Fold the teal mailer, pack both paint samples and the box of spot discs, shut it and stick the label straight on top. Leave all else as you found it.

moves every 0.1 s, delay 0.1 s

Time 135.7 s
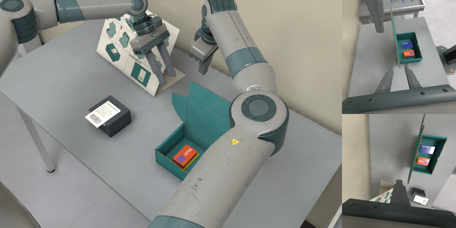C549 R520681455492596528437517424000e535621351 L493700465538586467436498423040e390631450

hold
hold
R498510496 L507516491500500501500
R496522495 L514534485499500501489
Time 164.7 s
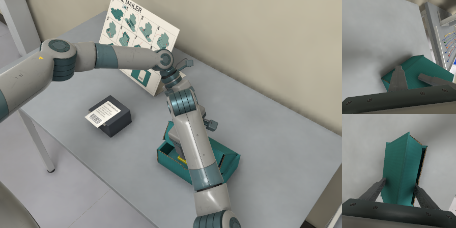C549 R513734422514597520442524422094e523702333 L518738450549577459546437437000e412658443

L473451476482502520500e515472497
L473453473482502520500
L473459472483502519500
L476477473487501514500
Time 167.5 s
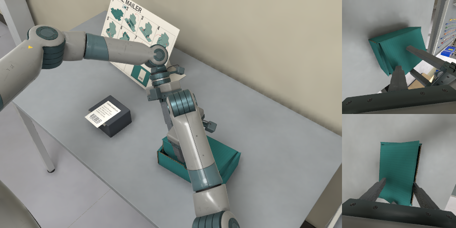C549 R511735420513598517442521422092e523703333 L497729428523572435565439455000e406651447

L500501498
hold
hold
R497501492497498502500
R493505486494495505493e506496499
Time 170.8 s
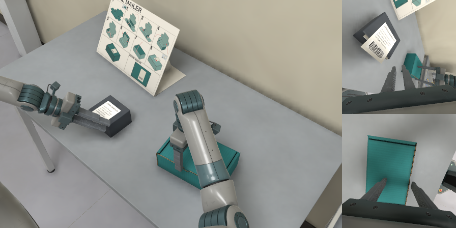C549 R508742414500600501445501416088e527698334 L438734442581559506558420514021e312650429

L485502502501494497505
L488502501501495497500
L489501501501495497500e491505491
L490501501500496497500e491505491
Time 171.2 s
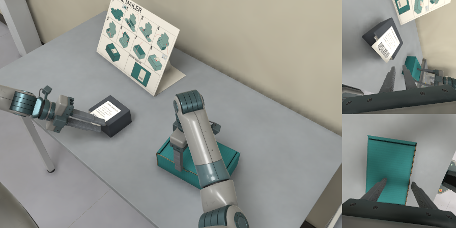C549 R508742414500600501445501416088e527698334 L434735443582556512554417517026e307653424

L491500501500496497500e491505491
L491501500500496497500e491507490
L491501500501496497500
L491501500501496497500
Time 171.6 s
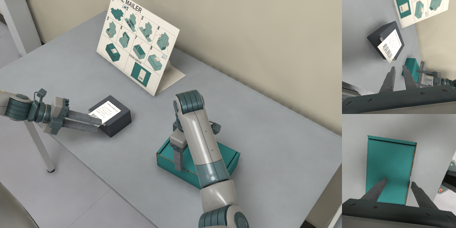C549 R508742414500600501445501416088e527698334 L431735444583553516550416519026e304654420

L492501500500496497500
L491501501500496497500
L490501501500496497500
L490501501501496497500
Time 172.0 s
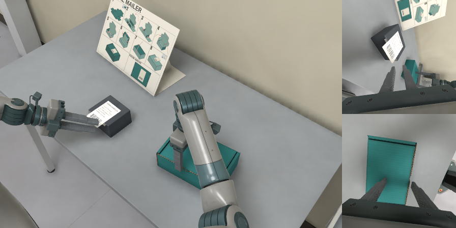C549 R508742414500600501445501416088e527698334 L428736444584550520547414521026e301657417

L490501501501496497500
L490501501501496497500
L490501501501496498500
L490501501500496498500
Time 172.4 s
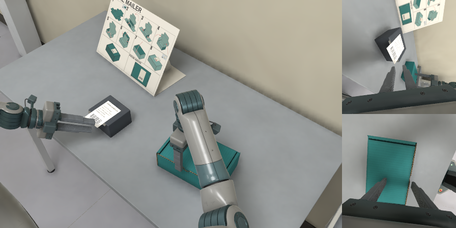C549 R508742414500600501445501416088e527698334 L425736445585547524543412522026e297661411

L488501502500495497510
L483502503501493494500
L475504504501490492500
L468505506501487490500
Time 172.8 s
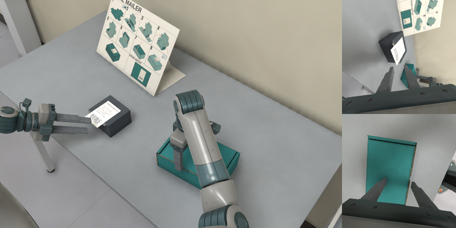C549 R508742414500600501445501416088e527698334 L421737446585544529538411525036e293666404

L467505506501487491500
L476503504
L488501502501495497500
hold
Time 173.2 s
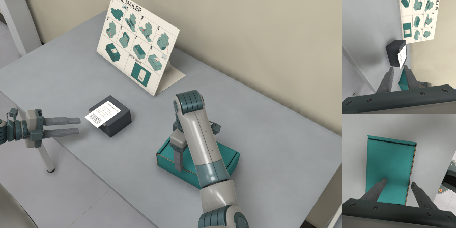C549 R508742414500600501445501416088e527698334 L411739447585536540526408528036e287679384

hold
L500499499
hold
R500492499e504492504 L508501503
R500480499e510483506 L519505510
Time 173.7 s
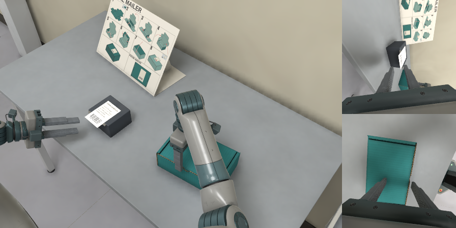C549 R508742414500600501445501416088e527698334 L411739448584535541525407528036e286680382

R500469499e516474508 L527506515
R500463499e518469509 L527505515
R500471498e515475507 L524502513e518511522
R500481498 L520500512500500500496
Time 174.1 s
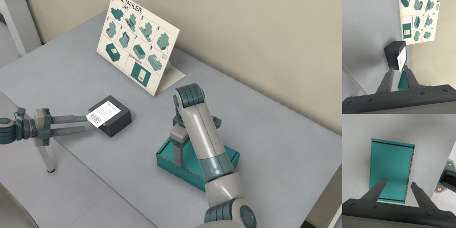C549 R508735414500600500445501416088e531692336 L418741452584535541525407528036e291684388

L515498508
L509497505
hold
L501497499
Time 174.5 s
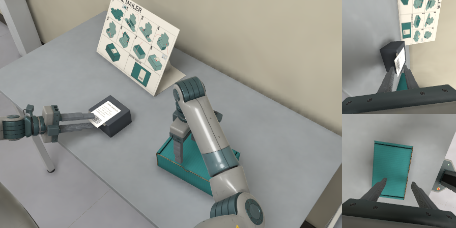C549 R508730414500600500445500416088e534688336 L423741455584535541525407528032e295686393

hold
L500498498500500500468
hold
hold
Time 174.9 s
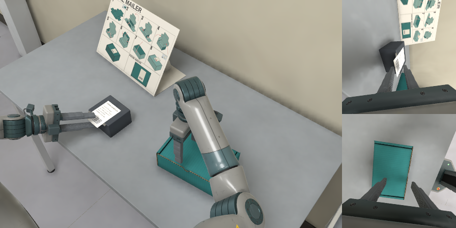C549 R508730414500600500445500416088e534688336 L423741456584535541525407528024e295686393

hold
hold
L497499497
L493495492
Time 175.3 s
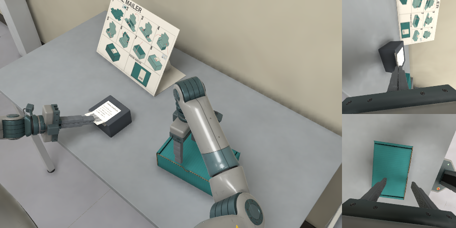C549 R508730414500600500445500416088e534688337 L423740455585534541525407527000e295686393

L487488486
L482480480e482484484
L480470478e479478483
L480463479
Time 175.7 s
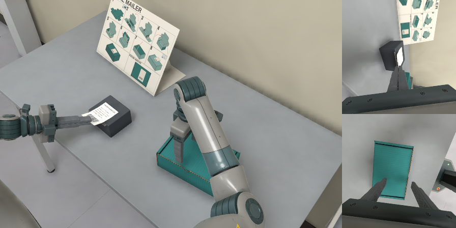C549 R508730414500600500445500416088e534688337 L420737452584535541525407528000e291683390

L480459480
L480458481
L485467485
hold
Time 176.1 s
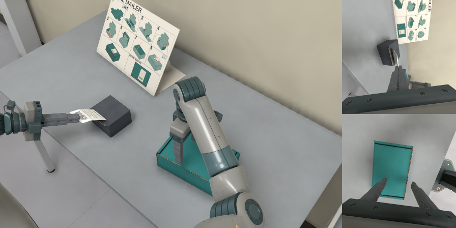C549 R508730414500600500445500416088e534688336 L414727446584536541525408528000e284673384

L497491496
hold
L500498499
hold
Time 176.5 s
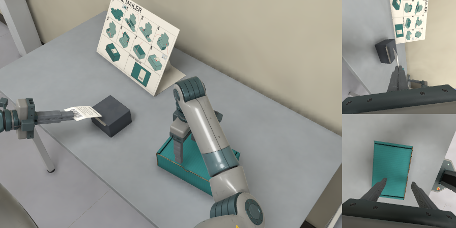C549 R508730414500600500445500416088e534688336 L411721444584535541525407528000e282668382

R504499499500500501500 L505496499501500500500
R516497500499500504500e512486498 L521491500501499500500e511513514
R530496502499500507481e522474495 L538486502e520521526
R539495503499499508500e527466494 L549483503500498500500e527527534
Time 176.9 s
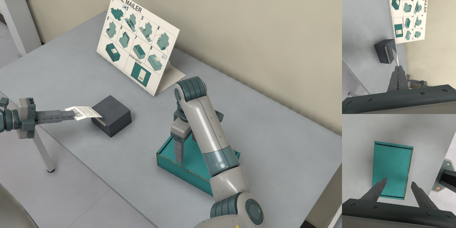C549 R509730414499600500445499416088e535687336 L413720444584535541525407528000e282670383

R542495503499500509500e525467495 L550483503500498501500
R540495503499500509475e517474498 L549483502500498500500e534532533
R540494503499500509500 L547482502500498500500e539541526
R540494504499499509500 L549482502500498500500e546554519
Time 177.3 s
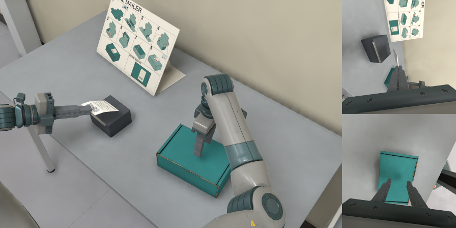C549 R522729416490599498446492416044e543677334 L429715446583535543525407528000e292679394

R542493504499499509475 L551482502500498500500e555562514
R544494504498499510500 L558483499500498500500e568567513
R546494504498500510500 L566484495500497500500e582566516
R539495503499500508481 L573488487500497500500
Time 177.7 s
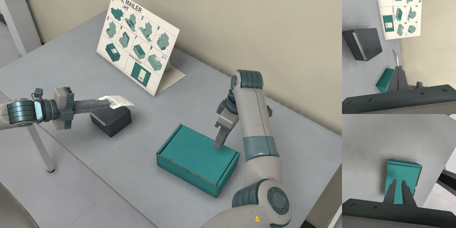C549 R535727418479598495448485416019e544671336 L445710447582535546524407529000e308698399

R524497501500500505500 L577494479500497500500
R510498499 L576503469500497500500
L572510461500497500500e596553477
L569516456500496500500e589546466
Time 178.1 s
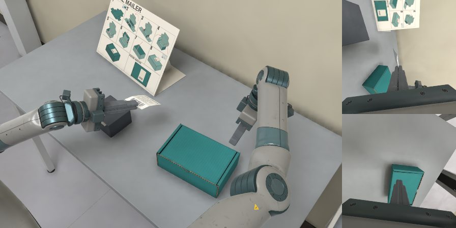C549 R545726419471596494450479416000e543665340 L469708443580535549523407530000e338719401

L566519453500496500500e583539459
L566520452500496500500e579534453
L565521452500497500500e575528450
L563520454500497500500e569521450
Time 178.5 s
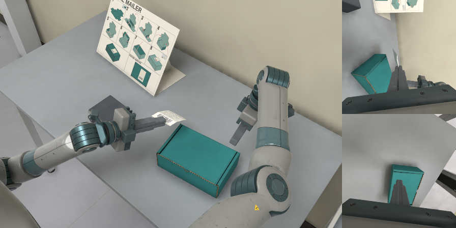C549 R545726419471596494450480416000e543665340 L492714429578535552521407531000e366733389

L559519456500497500500e562514452
L547514465e547508462
R499499499 L528508477e529503477
L512503490e513501491
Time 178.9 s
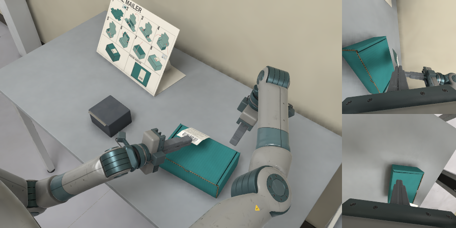C549 R546726419471596494450480416000e543665340 L512721416576535555520407531000e387739373

Le504500499
hold
hold
hold
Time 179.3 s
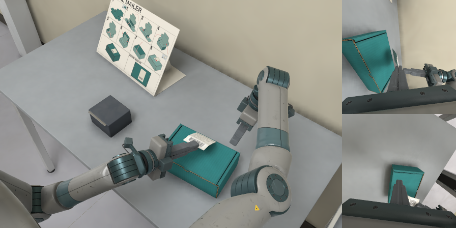C549 R545726419471596494450480416000e543665340 L515722413576535555520407531000e390740370

L499499499
R498498499 L498499500
L498500500
hold
hold
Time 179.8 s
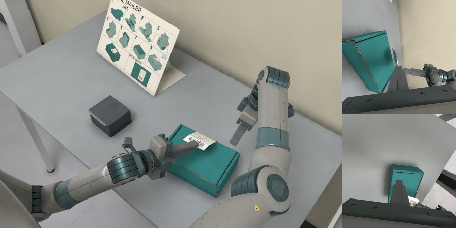C549 R545726419471596494450480416000e543665340 L515722413576535555520407531000e390740371

hold
L499511495
R496500500 L498523491e490504489
R483504506 L496531488e486505485
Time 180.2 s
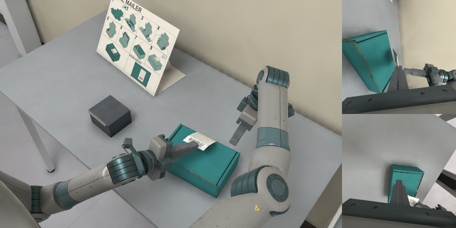C549 R545726419471596494450480416000e543665340 L515723413576535555520407532000e390740370

R466509513 L495530489e485504486
R453515519 L494525491e487503488
R448519522 L495522493e489502491
R452524519500499500500 L496514496e494502495
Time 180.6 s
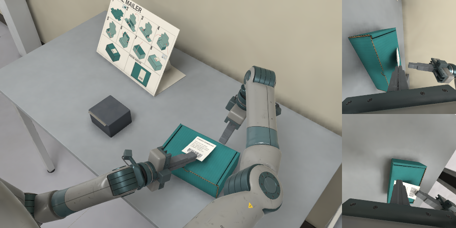C549 R537729422471596494450480416000e540668343 L514732410576535555520407531000e385742365

R460527514 L498508497e497501498
R475525508
R487520503
R496516500
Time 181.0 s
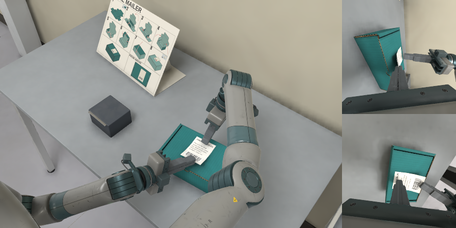C549 R523738428471596493450479416000e532672347 L513736409576535555520407532000e383742363

R498512499 L500498499500500500512
R499507499
hold
L500500500
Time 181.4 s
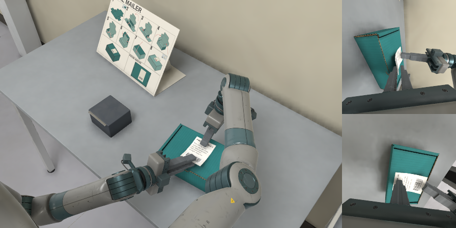C549 R523741428472596494450480416000e530674348 L513736409576535555520407531012e383742363

L499499499
L494496492
R499505498 L488491483e494502489
R499498498 L483486474e491503483
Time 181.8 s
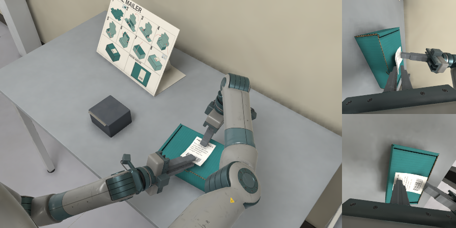C549 R523741428472596494450480416000e530674348 L512735408576535555520407532012e383742363

R497491495 L481483470500499500504e491503481
R489489484 L485486477
R482490473 L491491486
R483498472
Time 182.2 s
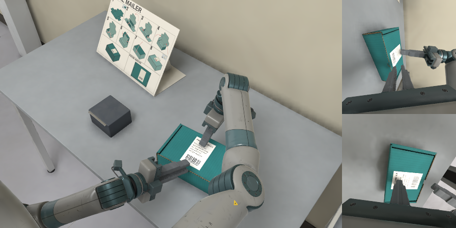C549 R521739426472596494450480416000e532674346 L507731400575535555520407532016e380743357

R489506480
R495511491
R497510497
R498500498
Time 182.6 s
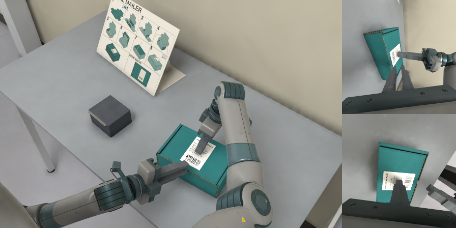C549 R518741420472596494450480416000e536681339 L507730399575535556520407532016e379743356

R496490495
R489488484
R483490474e513510479
R483500473e511513480
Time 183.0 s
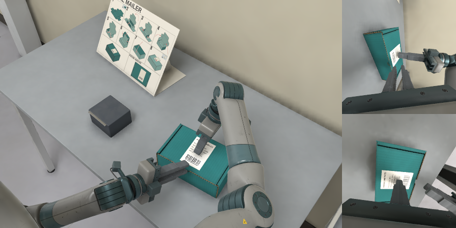C549 R516738417472596494450480416000e537681338 L507731399575535556520407532016e379743356

R488507481
R494512491
R497512497
R499508499
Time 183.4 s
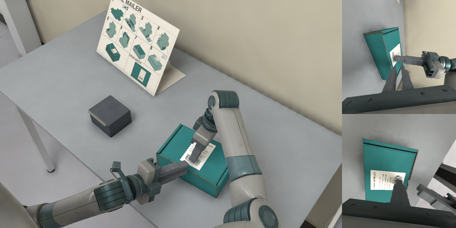C549 R513741411472596494450480416000e540685332 L507730399575535556520407532016e379743356

hold
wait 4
L500499500
hold
hold
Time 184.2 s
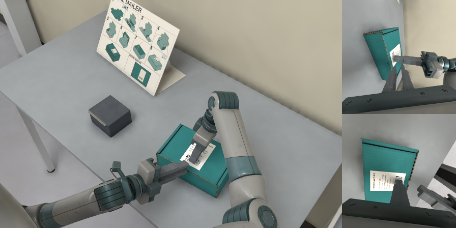C549 R513741411471596494450480416000e540686332 L507730399575535556520407532016e380743356

R500486498 L489489508
R502470495 L477478515500500500507
R513456482e525476488 L465467523e480495530
R525452467500500500514e539467473 L458461525500500499509e477493536
R536455453e550459459 L458461525
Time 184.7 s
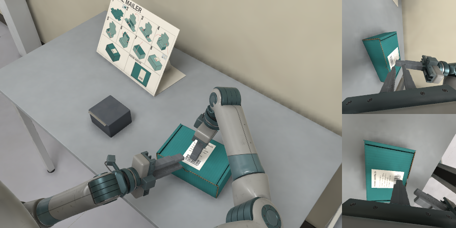C549 R514734410471596494450480416000e543683331 L501725403575536555520407532023e376743360

R541458447500500500520e548462452 L463465522500500500507
R540461447e543462452 L475476515
R536466452499500501511e534466457 L486486508
R524477467499500501500e522475470
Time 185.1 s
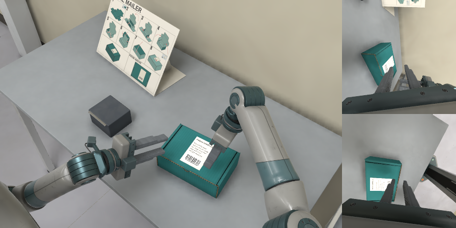C549 R526721395472596495450481416029e559671316 L489714410576535555520407532040e369740371

R513487482
hold
hold
hold
